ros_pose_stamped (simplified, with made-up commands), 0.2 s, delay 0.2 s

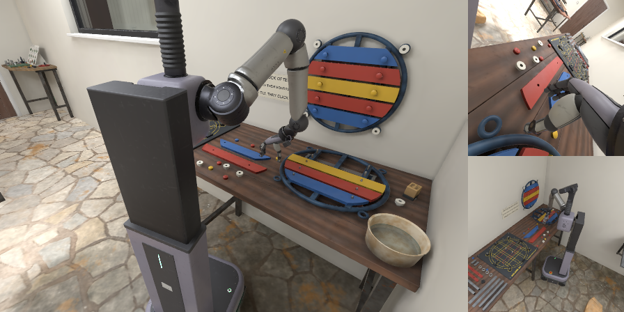R 320 -234 88, 0 0 -100, 22 97 0, 69, tips 13 -1 104, 17 80 105, 3 80 105, -10 81 103. Base. Camera -509 -429 594, 79 35 -51, 40 -92 0
pose: {position: {x: 0.3203, y: -0.2344, z: 0.0884}, orientation: {x: 0.112, y: 0.994, z: -0.002, w: 0.001}}
gripper: {position: 0.0688}
thumb: {thumb_x: 0.0130, thumb_y: -0.0015, thumb_z: 0.1044}
index: {index_x: 0.0173, index_y: 0.0798, index_z: 0.1055}
middle: {middle_x: 0.0033, middle_y: 0.0800, middle_z: 0.1050}
ring: {ring_x: -0.0105, ring_y: 0.0806, ring_z: 0.1026}
base: {forward: 0.0000, left: 0.0000, turn_left: 0.000}

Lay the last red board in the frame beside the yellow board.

pose: {position: {x: 0.3406, y: -0.1511, z: 0.0882}, orientation: {x: -0.186, y: 0.983, z: -0.001, w: 0.001}}
gripper: {position: 0.0689}
thumb: {thumb_x: 0.0130, thumb_y: -0.0014, thumb_z: 0.1044}
index: {index_x: 0.0175, index_y: 0.0799, index_z: 0.1051}
middle: {middle_x: 0.0033, middle_y: 0.0798, middle_z: 0.1050}
ring: {ring_x: -0.0104, ring_y: 0.0814, ring_z: 0.1025}
